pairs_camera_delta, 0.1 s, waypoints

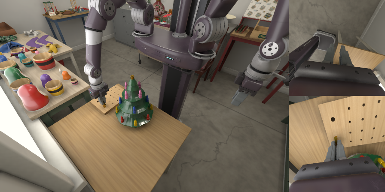R -254 34 786, -1 71 70, 65 -53 55, 7. L 377 17 528, -2 70 71, -57 58 -59, 22. Base. Camera 1429, 1 -71 -70

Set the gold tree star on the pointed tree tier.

R: position x=+1 y=-10 z=-10 rotation rx=+0.3 ry=-0.1 rz=-0.4 grip=-1 | L: position x=+0 y=+0 z=+0 rotation rx=+0.0 ry=+0.5 rz=-0.4 | base forward=+0 left=+0 turn_left=+0.0
